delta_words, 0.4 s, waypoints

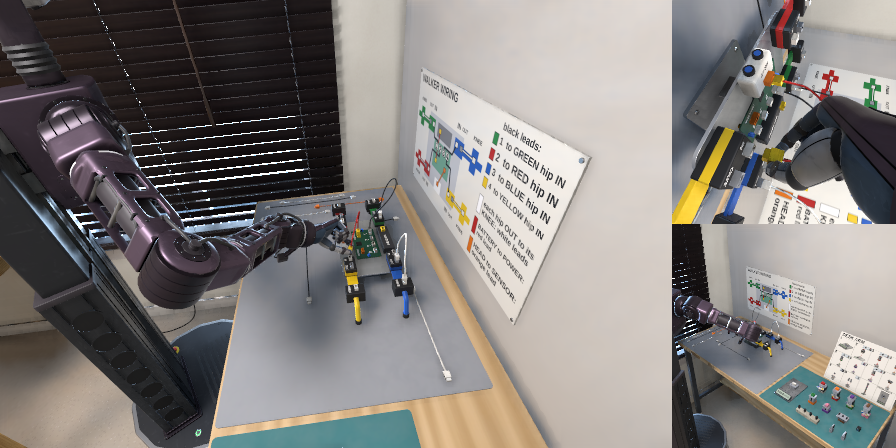R -6 518 587, 78 58 -23, 30 -3 95, 3, tips 12 29 104, 13 51 105, 5 38 52, -8 35 47, -18 35 43. Base. Camera 646, -5 60 80, 100 8 0

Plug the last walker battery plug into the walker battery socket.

R right 75 up 8 away 59 tipaway 2 ccw 13 tipright 3 close 3t503521491i504479491m500500500r500500500l500500500 B500500500
